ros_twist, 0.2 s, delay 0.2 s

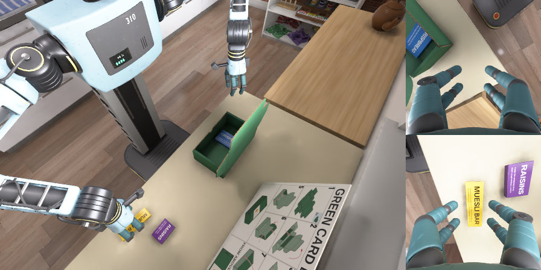R 397 -364 788, 0 0 -100, 99 -13 0, 52, tips 18 -34 131, 19 34 131, -19 34 131, -19 -34 131. L 372 239 853, 11 -9 -99, -76 63 -14, 39, tips 19 28 131, 19 -28 131, -19 -27 131, -19 28 131. Base. Camera 660 -281 1443, -36 39 -85, 78 62 -5

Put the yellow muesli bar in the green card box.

right_twist: {linear: {x: 0.006, y: -0.006, z: -0.052}, angular: {x: 0.00, y: 0.00, z: 0.02}}
right_gripper: {position: 0.052}
right_thumb: {thumb_x: 0.000, thumb_y: 0.000, thumb_z: 0.000}
right_index: {index_x: 0.000, index_y: 0.000, index_z: 0.000}
right_middle: {middle_x: 0.000, middle_y: 0.000, middle_z: 0.000}
right_ring: {ring_x: 0.000, ring_y: 0.000, ring_z: 0.000}
left_twist: {linear: {x: 0.000, y: 0.000, z: 0.000}, angular: {x: 0.00, y: 0.00, z: 0.00}}
left_gripper: {position: 0.039}
left_thumb: {thumb_x: 0.000, thumb_y: 0.000, thumb_z: 0.000}
left_index: {index_x: 0.000, index_y: 0.000, index_z: 0.000}
left_middle: {middle_x: 0.000, middle_y: 0.000, middle_z: 0.000}
left_ring: {ring_x: 0.000, ring_y: 0.000, ring_z: 0.000}
cmd_vel: {linear: {x: 0.000, y: 0.000}, angular: {z: 0.00}}
